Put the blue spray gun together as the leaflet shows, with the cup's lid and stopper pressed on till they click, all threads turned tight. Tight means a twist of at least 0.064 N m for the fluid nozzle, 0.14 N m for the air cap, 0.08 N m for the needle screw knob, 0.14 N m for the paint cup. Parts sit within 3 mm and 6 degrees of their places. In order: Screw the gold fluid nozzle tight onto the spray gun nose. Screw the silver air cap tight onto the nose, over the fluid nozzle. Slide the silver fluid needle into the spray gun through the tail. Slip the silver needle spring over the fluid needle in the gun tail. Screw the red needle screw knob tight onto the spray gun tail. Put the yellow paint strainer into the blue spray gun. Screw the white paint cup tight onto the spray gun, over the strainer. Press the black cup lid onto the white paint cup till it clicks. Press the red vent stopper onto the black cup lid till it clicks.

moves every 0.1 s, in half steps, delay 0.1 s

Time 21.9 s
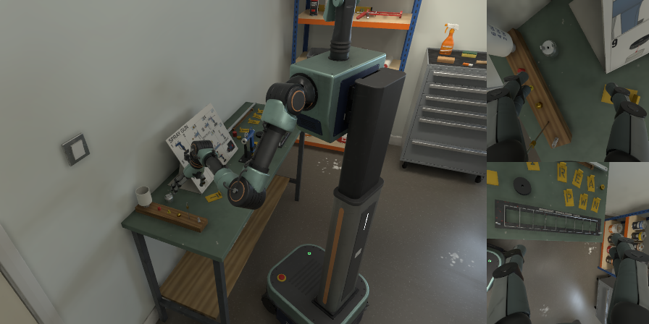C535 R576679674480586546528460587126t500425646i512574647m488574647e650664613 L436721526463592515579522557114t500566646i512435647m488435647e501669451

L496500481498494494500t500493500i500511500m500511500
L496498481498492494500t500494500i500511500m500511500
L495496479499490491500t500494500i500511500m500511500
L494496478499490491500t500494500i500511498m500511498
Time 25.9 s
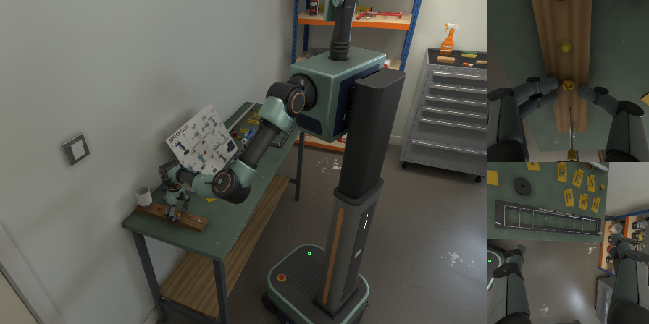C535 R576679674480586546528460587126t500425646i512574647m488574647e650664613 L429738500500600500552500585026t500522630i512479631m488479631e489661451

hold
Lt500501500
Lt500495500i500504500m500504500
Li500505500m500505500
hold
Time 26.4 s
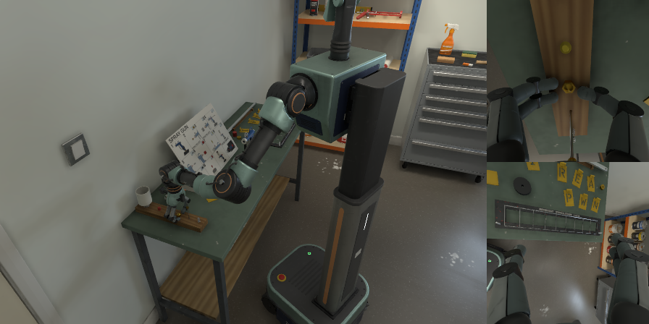C535 R576679674480586546528460587126t500425646i512574647m488574647e650664613 L429739500500600500552500585025t500521629i512480630m488480630e489662452

Lt500497500i500505500m500505500
Li500505500m500505500
Lt500498500
Lt500497500i500505500m500505500
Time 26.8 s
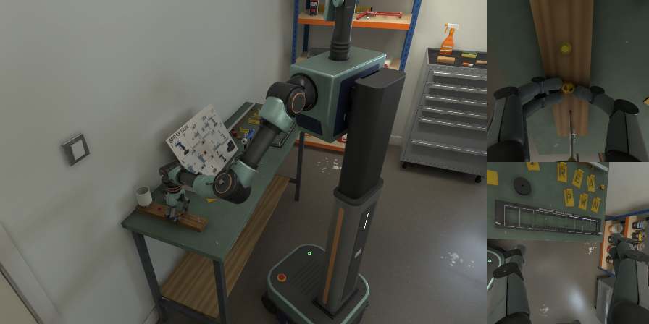C535 R576679674480586546528460587126t500425646i512574647m488574647e650665613 L429739500500600500552500585014t500516629i512486630m488486630e489662452

Lt500502500i500499500m500504500
Lt500502500i500499500m500505500
Lm500505500
hold
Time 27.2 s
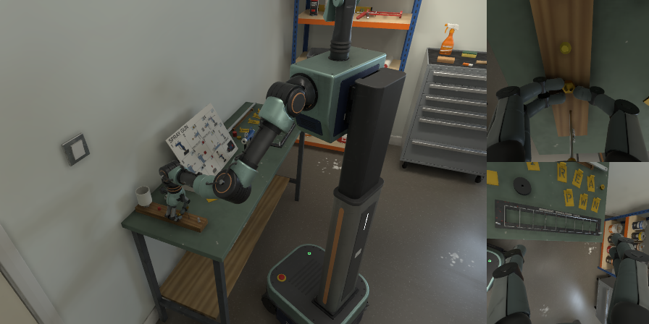C535 R576679674480586546528460587126t500425646i512574647m488574647e650665613 L429739500500600500552500585011t500516629i512487630m488491630e489662452

Lt500499500m500499500
Lt500496500i500502500m500500499
Lt500494498i500504499m500501499
Lm500503499
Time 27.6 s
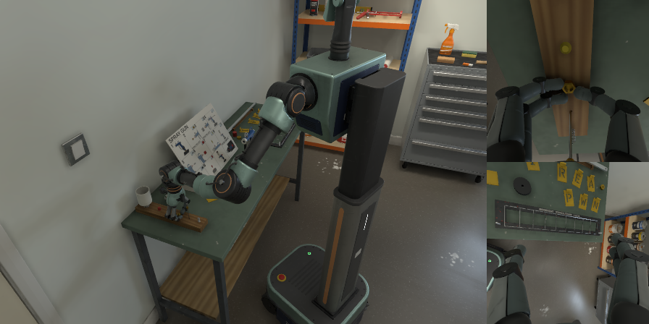C535 R576679674480586546528460587126t500425646i512574647m488574647e650664613 L429739500500600500552500585009t500516629i512487630m488493630e489662452

Li500505498
Lt500495498m500502499
Li500506498
Lm500501500
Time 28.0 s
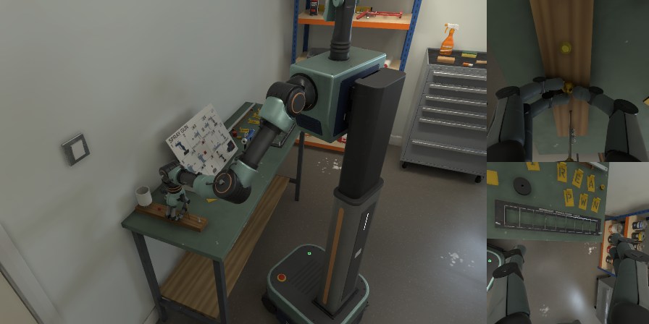C535 R576679674480586546528460587126t500425646i512574647m488574647e650664613 L429739500500600500552500585006t500514629i512486630m488496629e489662452

L502498499
L500482497
L500462497
L500448503503496500500
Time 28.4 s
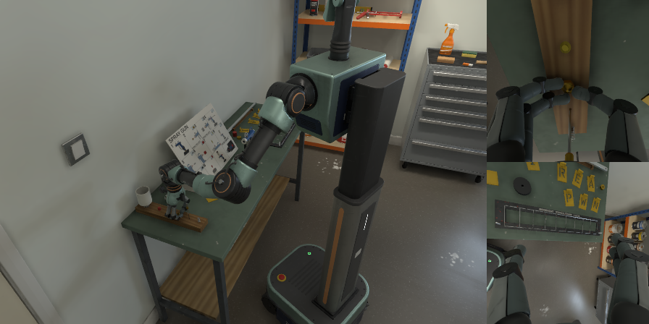C535 R576679674480586546528460587126t500425646i512574647m488574647e650665613 L429737500500600500552500585006t500514629i512486631m488496629e489661451

L501442514508490501500
L501438542517474507500t500495498i500508497m500501500
L502440568525458511500
L512446588532452514500
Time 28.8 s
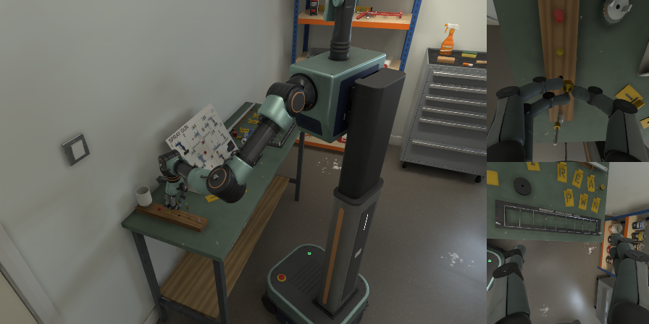C535 R576679674480586546528460587126t500425646i512574647m488574647e650664613 L429725506496600508541494591005t500514630i512486631m488497629e486654445

L528452596538450512500
L549460595541456505500
L568470587540462498500
L582482576537470486500
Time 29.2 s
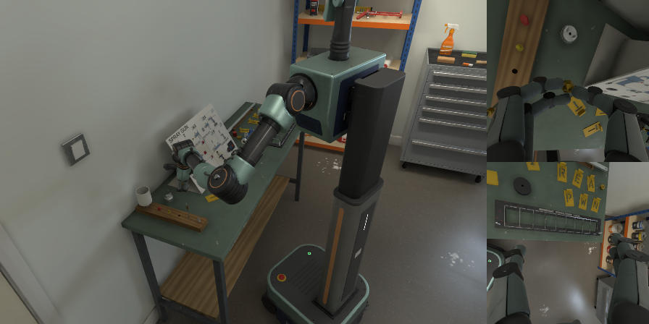C535 R576679674480586546528460587126t500425646i512574647m488574647e650664613 L435716526484594531510471595005t500514630i512486632m488497629e487652442

L594492565534474475500
L600502556533478464500
L602508549529480454500
L603510546527482446500
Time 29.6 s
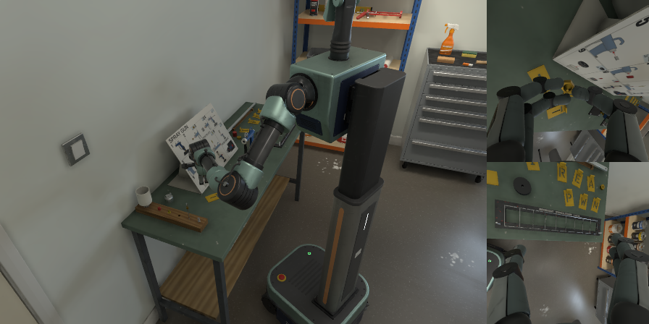C535 R576679674480586546528460587126t500425646i512574647m488574647e650664613 L456715540495586550484450585005t500514630i512486632m488497629e494657440

L596508544526486441500
L589504544526486437500
L580496546527486436500
L567486545529488437500
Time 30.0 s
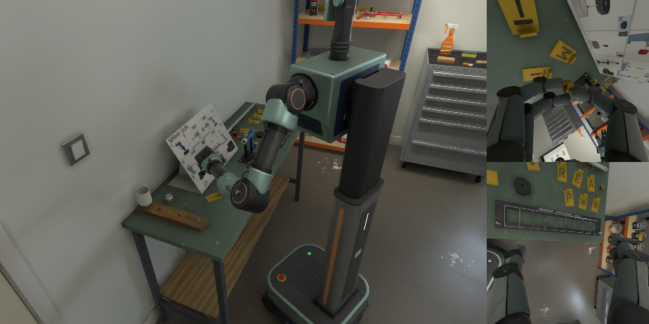C535 R576679674480586546528460587126t500425646i512574647m488574647e650665613 L476716550523572566452449572005t500514630i512486632m488497629e503665443

L556480546530488439500
L546470550532488439500
L538464552532488442500
L526458556535486443500
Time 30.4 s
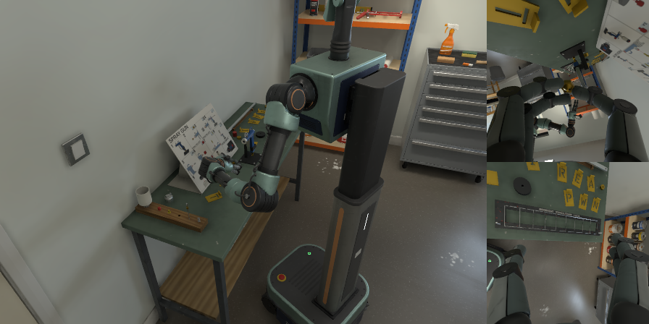C535 R576679674480586546528460587126t500425646i512574647m488574647e650665613 L488711560542541581426463556005t500514630i512486632m488497629e511673450

L517456554534486445500
L514460559530488453500
L514470557522492466500
L516480553514496482500
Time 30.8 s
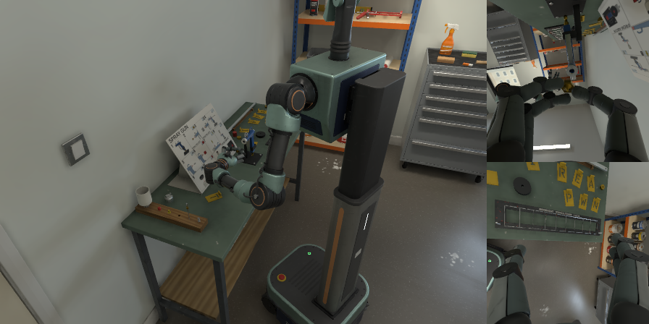C535 R576679674480586546528460587126t500425646i512574647m488574647e650665613 L491702573542506590411482543005t500514630i512486632m488497629e518680461

L518492541505498494500
L512498523
L504500505500500500500
hold
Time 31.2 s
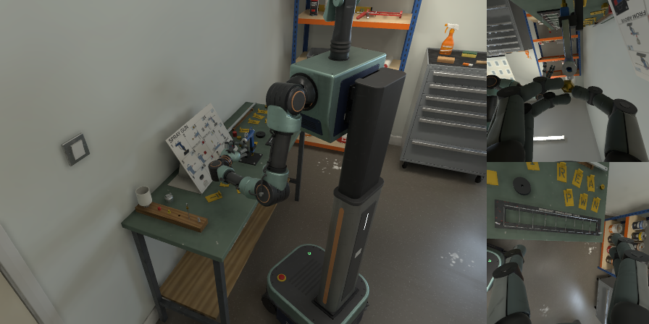C535 R576679674480586546528460587126t500425646i512574647m488574647e650665613 L494700581541500591410485541005t500514630i512486632m488497629e522683470

L499498496
hold
hold
L505504511
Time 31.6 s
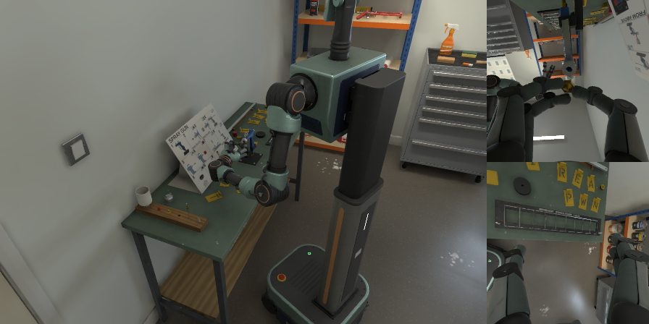C535 R576679674480586546528460587126t500425646i512574647m488574647e650664613 L494700580541500591410485541005t500514630i512486632m488497629e522683470

L508508524
L510508530500500503500
L510508527
L508504521
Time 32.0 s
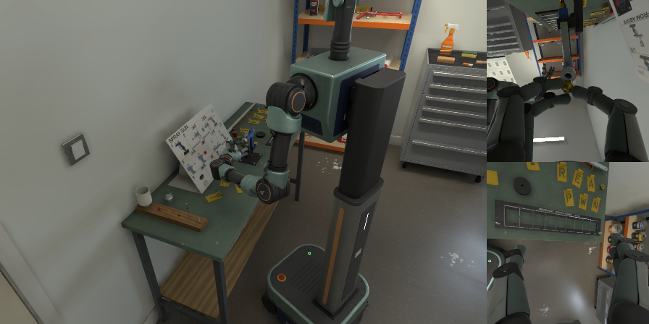C535 R576679674480586546528460587126t500425646i512574647m488574647e650665613 L495702585541500591410484541005t500514630i512486632m488497629e524684475

L509500516i500508495
L507498512
L505498511
L504498505
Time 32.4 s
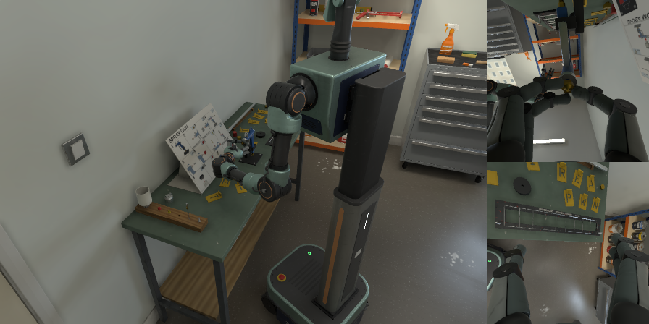C535 R576679674480586546528460587126t500425646i512574647m488574647e650664613 L497703589541500591410484541005t500514630i512486631m488497629e525685479

hold
hold
L503498498518500541500t500496498i500507496
L506498498537500582500t500497499i500507497m500499501
L506500498547500602500i500506497
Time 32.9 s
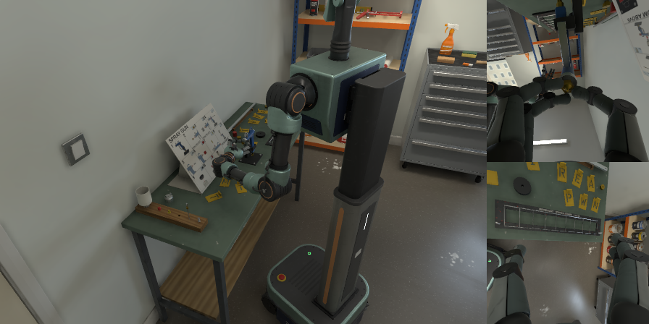C535 R576679674480586546528460587126t500425646i512574647m488574647e650664613 L497703589541501591412473540005t500514630i512486631m488497629e526685479

L506500498545500603500t500498499
L506502498548500606500
L506502498548500606500m500499500
L503504498545500603500i500505498
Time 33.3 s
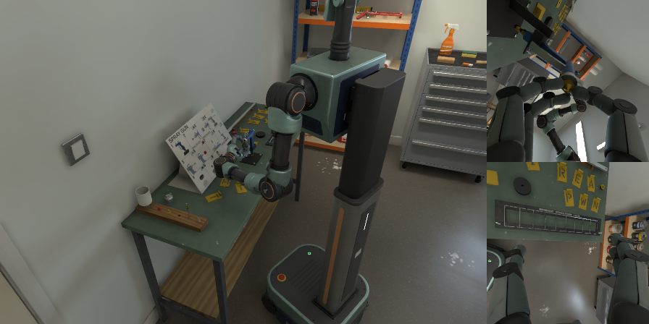C535 R576679674480586546528460587126t500425646i512574647m488574647e650665613 L498703589541500591458412520005t500514630i512486631m488497629e527685479

L503504498545500603500
L503504498546500605500
L502504499545502603500t500499499
L500504500545502603500
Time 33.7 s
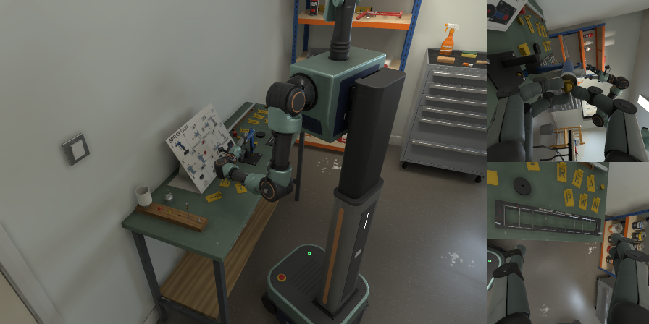C535 R576679674480586546528460587126t500425646i512574647m488574647e650664613 L498705589541500591530406487006t500514630i512486631m488496629e527685479

L500504500546500605500
L500502500546500605500
L500502500545502603500
L498500501546502605500i500505498
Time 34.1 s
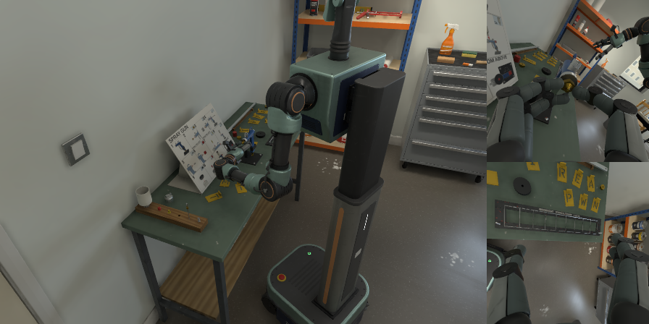C535 R576679674480586546528460587126t500425646i512574647m488574647e650664613 L498706589541500591583459463006t500514630i512486631m488496629e527685480

L498500501545500603500
L498498501545500603500
L497498500546500605500
L497498500546502605500t500499500
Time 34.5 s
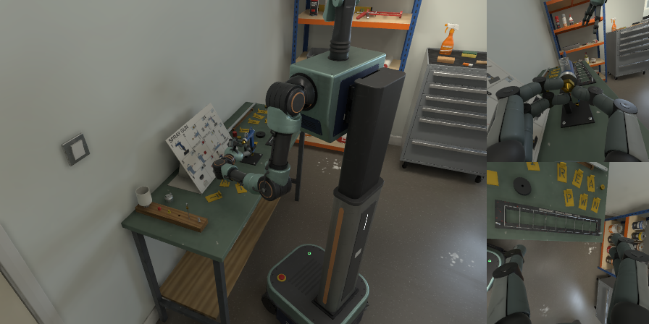C535 R576679674480586546528460587126t500425646i512574647m488574647e650664613 L497706590541500591584538462006t500514629i512486631m488496629e526685481

L499496498546502605500
L499496498545500603500
L500496500545500603500
L502496499545500606500
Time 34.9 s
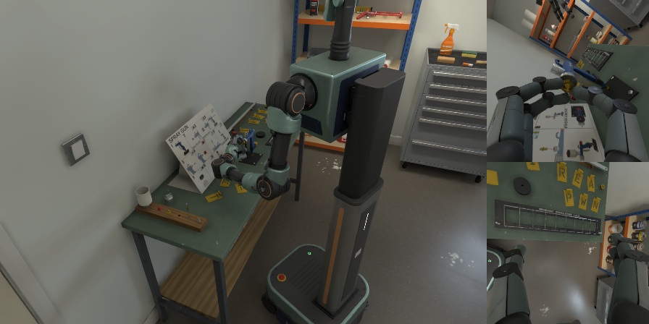C535 R576679674480586546528460587126t500425646i512574647m488574647e650664613 L496705590541500591533593485006t500514630i512486631m488496629e525685481

L502494499545500606500
L502496499546500605500
L503496498546500605500i500503499
L503496498546500605500i500501500
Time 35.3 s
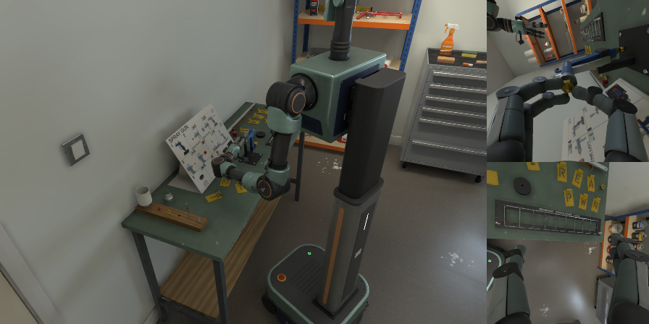C535 R576679674480586546528460587126t500425646i512574647m488574647e650664613 L496704591541500591460590518006t500514630i512486631m488496629e525685481

L503496498545500599500t500501500i500499500m500499500
L503498498528500562500t500502500i500498500m500497500
L502498499512500526500t500504500i500497500m500496500
L500498497t500505500i500496500m500495500
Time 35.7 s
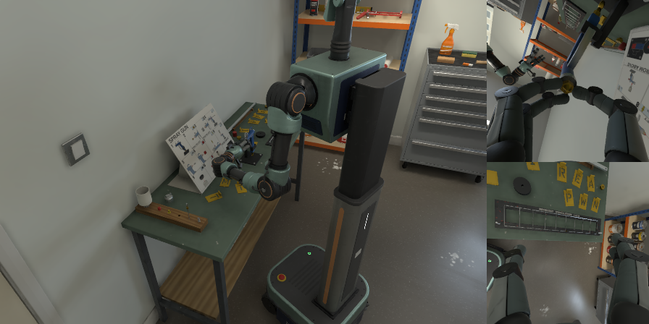C535 R576679674480586546528460587126t500425646i512574647m488574647e650665613 L496703590541500591417541538008t500515630i512485631m488495629e525685481

Lt500505500i500493500m500488501
Li500496499m500489501
Li500499499m500491501
hold
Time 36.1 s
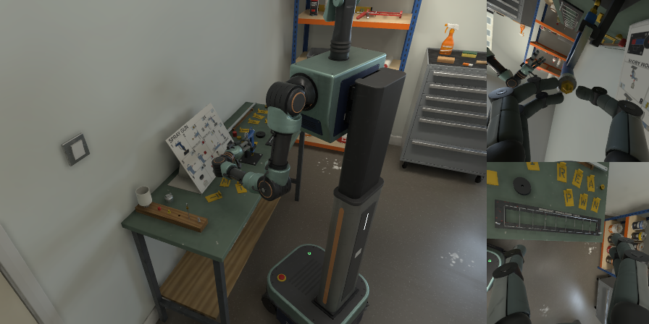C535 R576679674480586546528460587126t500425646i512574647m488574647e650664613 L496703590541500591416538538021t500520630i512479631m488485630e525685480

L500498497498500494500
L499500498483500460500i500501500
L497502500466500423500
L497502500458502405500
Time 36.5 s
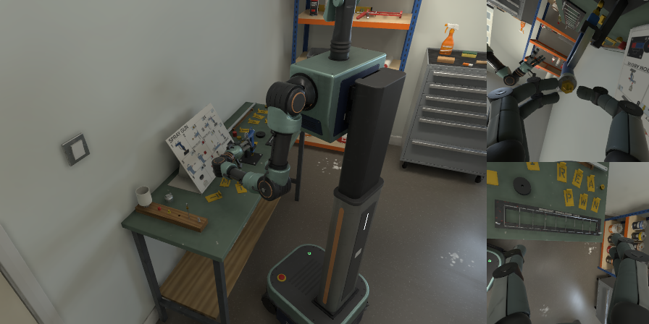C535 R576679674480586546528460587126t500425646i512574647m488574647e650664613 L496703590541500591420549536024t500521630i512480630m488481631e525685481

L499502498458502402500
L500504500456500399500
L500504500457500400500
L502504499457500400500
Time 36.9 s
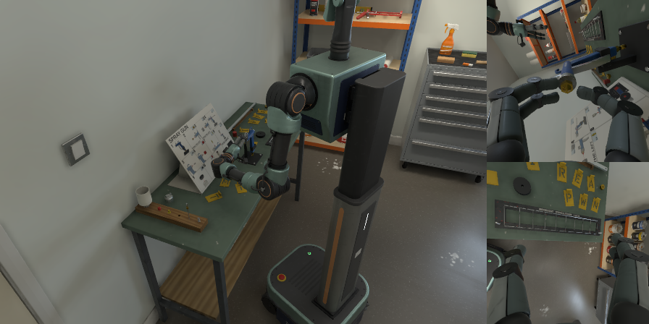C535 R576679674480586546528460587126t500425646i512574647m488574647e650664613 L496704591542499591474596513023t500521630i512480630m488481631e524685481

L502502496458500402500
L502502496458500402500
L505502496457500400500
L505502496457500400500
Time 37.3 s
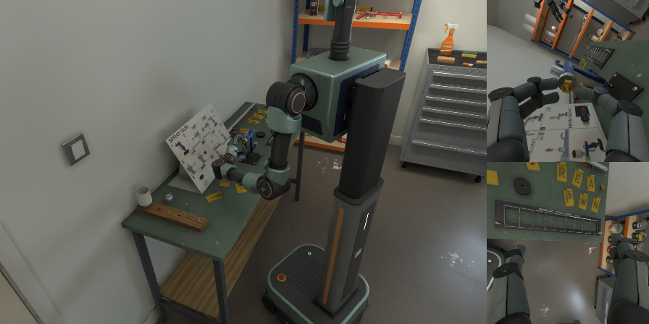C535 R576679674480586546528460587126t500425646i512574647m488574647e650664613 L496705591541498591544588482023t500521630i512480630m488481631e525685481

L505502496458500402500
L505500496458500402500
L506500495456500399500
L506498495455500401500
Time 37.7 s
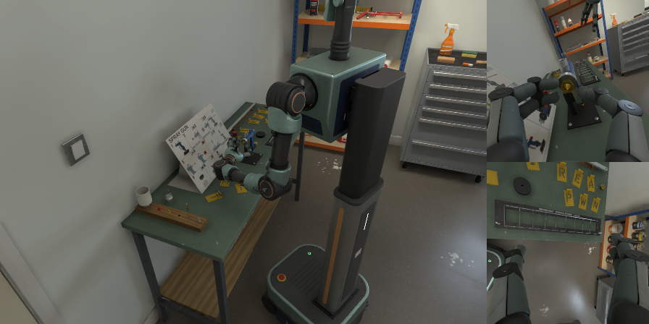C535 R576679674480586546528460587126t500425646i512574647m488574647e650664613 L497706590540498592588529462023t500521630i512480630m488481631e526685481

L505496496455500401500
L505496496457500400500
L505496496457500400500
L504494495455500401500
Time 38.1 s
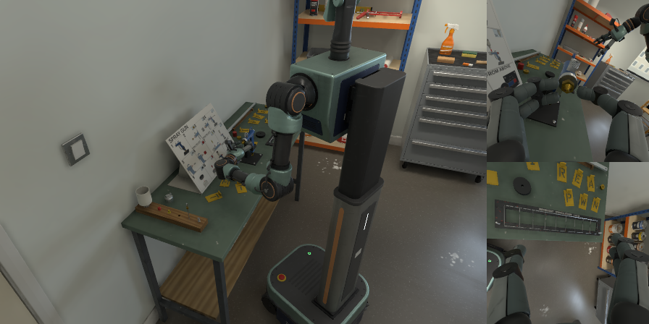C535 R576679674480586546528460587126t500425646i512574647m488574647e650664613 L498706590539500592581453465023t500521630i512480630m488481631e528685480

L502494496454500400500
L502494496454500400500
L503492498455500401500
L502492499455500401500
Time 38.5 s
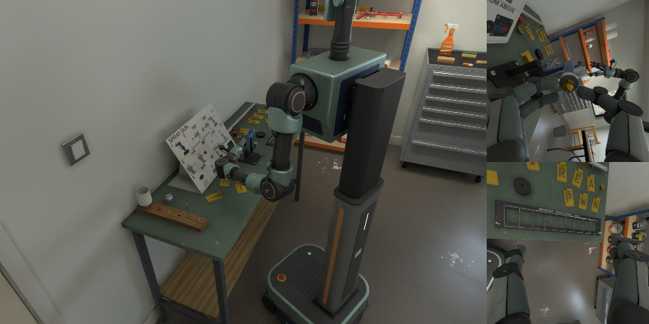C535 R576679674480586546528460587126t500425646i512574647m488574647e650664613 L499705590540502592527404490023t500521630i512480630m488481631e528685479

L499494498455498401500
L497494500455500401500
L499494498457500403500t500496500i500504500m500504500
L497494500457500400500t500495500i500505500m500505500
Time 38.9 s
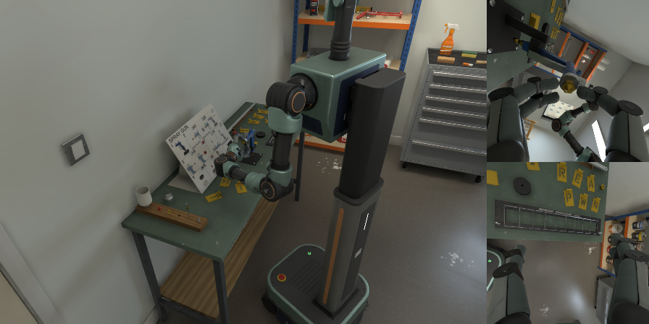C535 R576679674480586546528460587126t500425646i512574647m488574647e650664613 L499704590542503591459412522023t500521630i512480630m488481631e527685479

L497496500459500406500t500495500i500505500m500505500
L499496498474500444500t500496500i500505500m500505500
L499496498490500480500t500502500i500505500m500505500
L500498497i500505500m500505500
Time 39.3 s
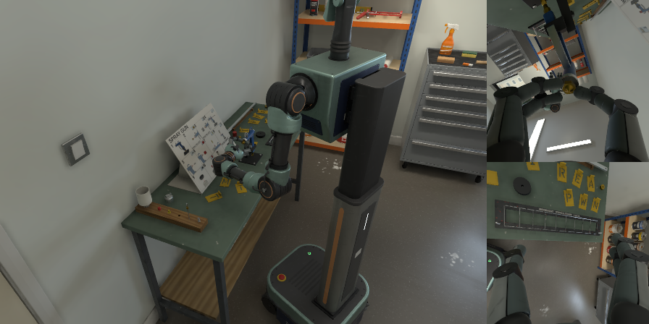C535 R576679674480586546528460587126t500425646i512574647m488574647e650664613 L498703590543502590418459540013t500516630i512485630m488486631e526685480

Li500501500m500505500
Li500499500m500505500
Lm500505500
Lt500496499i500503499m500501499
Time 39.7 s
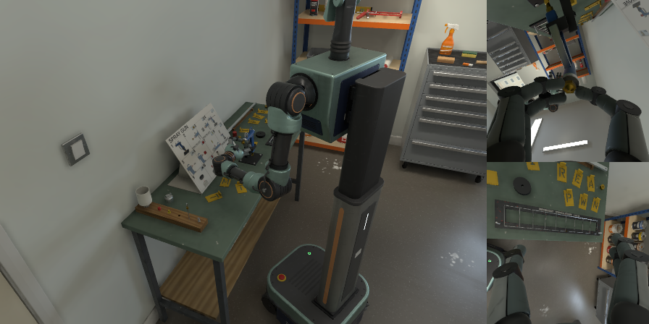C535 R576679674480586546528460587126t500425646i512574647m488574647e650664613 L498703590543502590418460541012t500519630i512487631m488492631e526685480

L502498499504500505500t500491496i500508497m500504497
L503500498517500537500t500487493i500511495m500507495
L503502498533500575500t500488493i500511494m500508495
L504502495542500595500t500492496i500509496m500504498
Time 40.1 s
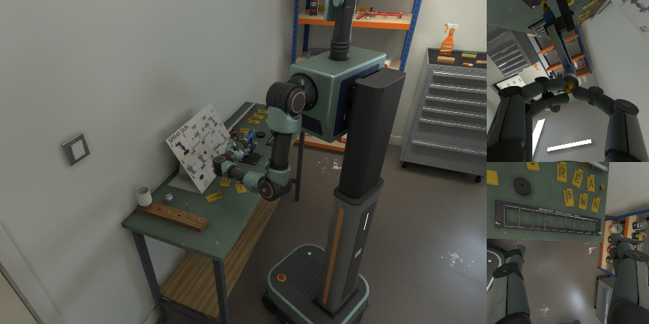C535 R576679674480586546528460587126t500425646i512574647m488574647e650664613 L498703590543502590422450538005t500514628i512489630m488496628e526685480

L504504495545500599500t500492496i500511495
L504504495545500599500t500491495i500512494m500501500
L502506496544500601500t500490494i500513493m500502499
L500506497542500598500
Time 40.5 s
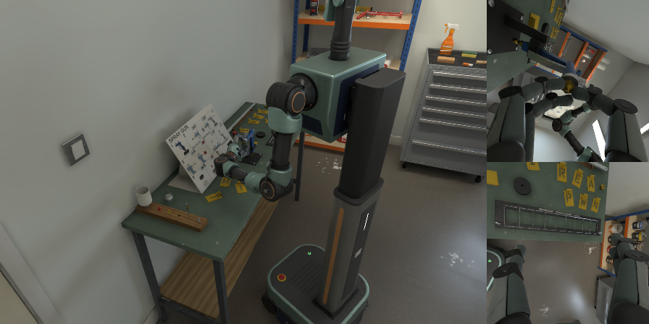C535 R576679674480586546528460587126t500425646i512574647m488574647e650664613 L499704590541503591476404514002t500513629i512488631m488501626e527685479

L500506497545500599500t500488493i500514493m500503499
L499504498545500599500t500488494
L498504497545500599500
L496504498545500599500
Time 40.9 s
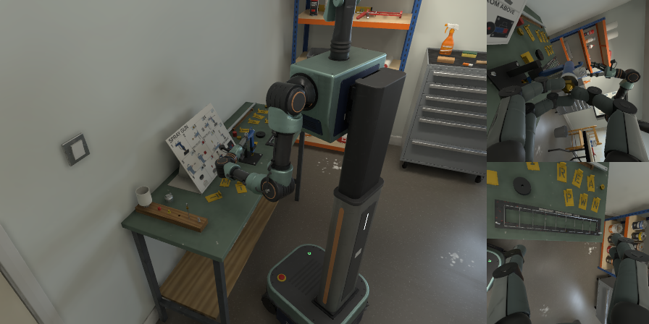C535 R576679674480586546528460587126t500425646i512574647m488574647e650664613 L498705590539502592545412484000t500513629i512488631m488502626e528685479

L497504500545500599500
L496502501544500601500
L494502499543500600500
L494500499545500599500
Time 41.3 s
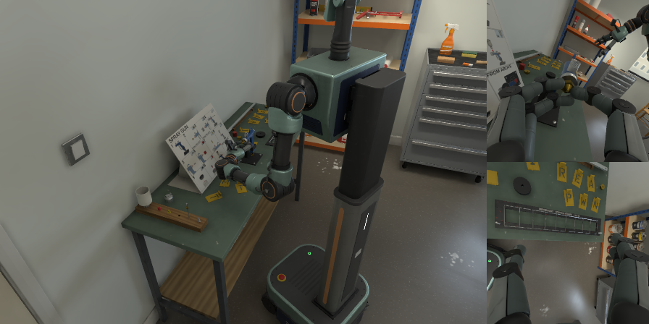C535 R576679674480586546528460587126t500425646i512574647m488574647e650664613 L498706590538500593589472464000t500512629i512488631m488502626e528685480

L494498499546500600500
L494498499543500597500i500516491
L494496499543500597500
L494494499544500601500
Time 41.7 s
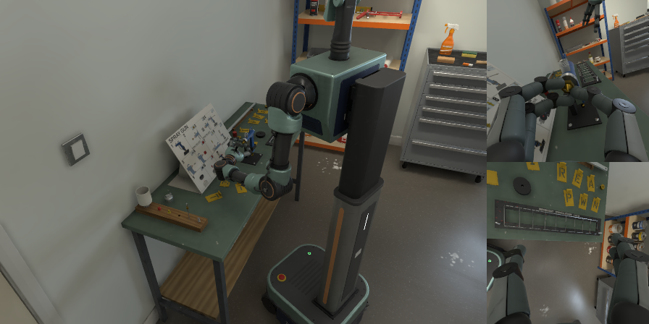C535 R576679674480586546528460587126t500425646i512574647m488574647e650665613 L497705591539497592582546467000t500512629i512488632m488502626e526685481

L497494500545500599500
L499492498546500600500
L499492498544500601500
L500492497544500601500
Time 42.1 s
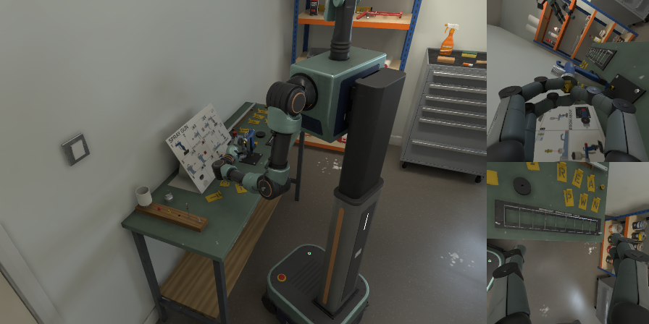C535 R576679674480586546528460587126t500425646i512574647m488574647e650664613 L496705591541496591529595491000t500512629i512488632m488502626e525685482

L502492496544500601500
L502492496545500599500
L504492495546500600500
L504494495543500597500
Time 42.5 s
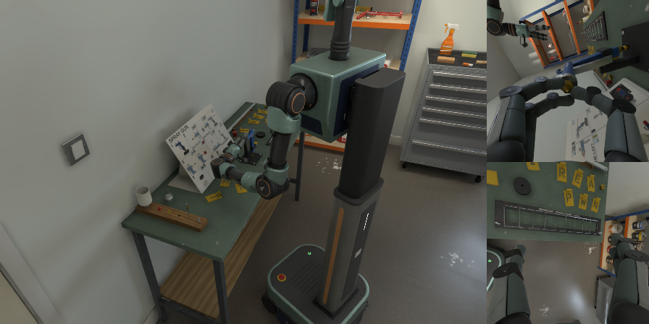C535 R576679674480586546528460587126t500425646i512574647m488574647e650664613 L496704591544497590458588523000t500512629i512488632m488502626e524685482

L505494494540500592500t500492495i500512493m500501499
L504496495528500562500t500497498i500505498m500500499
L502498496513500528500t500501500i500499500m500499500
L502498496t500502500i500498500m500498500
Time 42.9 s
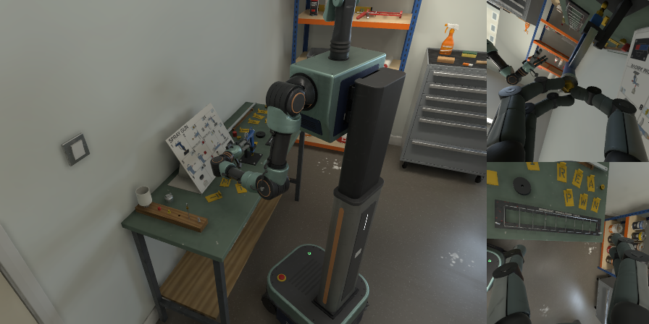C535 R576679674480586546528460587126t500425646i512574647m488574647e650664613 L497703591545500589418541541001t500513629i512488632m488502626e524685482

L502498496499498498500t500503500i500497500m500496501
Lt500504499i500496499m500495500
L502498499500500497500t500509500i500492499m500483502
Li500495499m500483503
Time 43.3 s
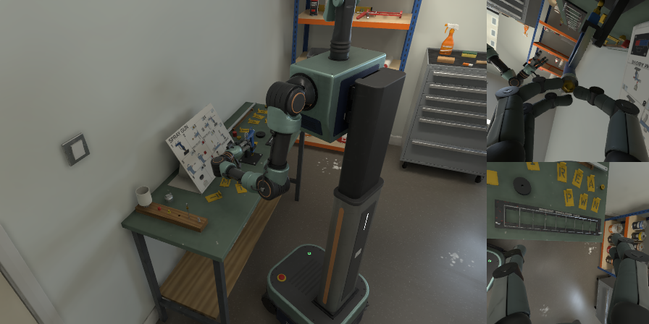C535 R576679674480586546528460587126t500425646i512574647m488574647e650664613 L497703590544500590417539541008t500517630i512485632m488499626e524685481

Lt500503500
Lt500499500m500493503
L499500498495500494500i500501500m500496502
L499500498481500460500
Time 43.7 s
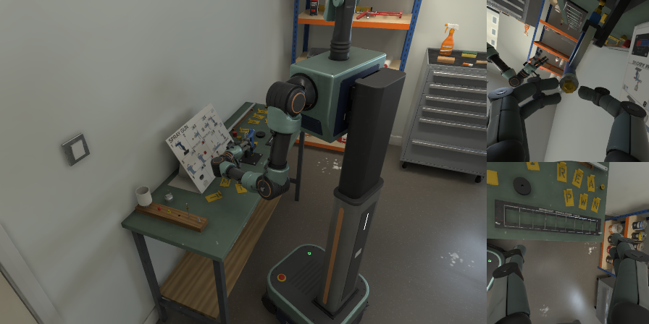C535 R576679674480586546528460587126t500425646i512574647m488574647e650664613 L497703590544499590418539541024t500522629i512480631m488483629e524685482

L497500500465500421500t500499500
L496502501457500403500
L496502501457500400500
L497504500456500399500
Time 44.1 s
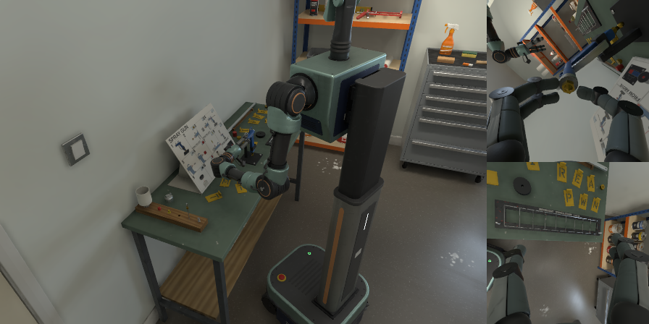C535 R576679674480586546528460587126t500425646i512574647m488574647e650664613 L496703591544498590446579528023t500521630i512481631m488481631e524685482

L499504498454500400500
L500504497453500398500
L502504496456500399500
L502504496455500397500
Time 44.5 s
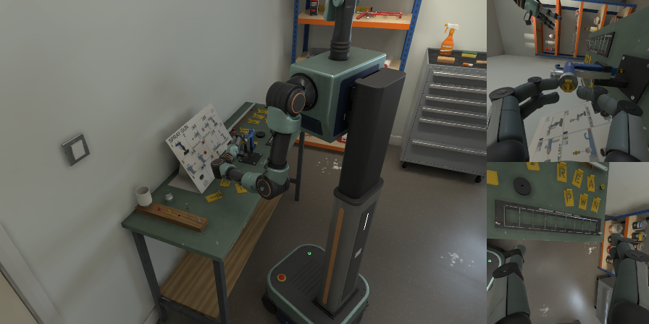C535 R576679674480586546528460587126t500425646i512574647m488574647e650664613 L496704591542497591514599497023t500521629i512481631m488481631e524685482

L503504498455500397500
L503504498455500397500
L505504496454500400500
L506502495453500398500
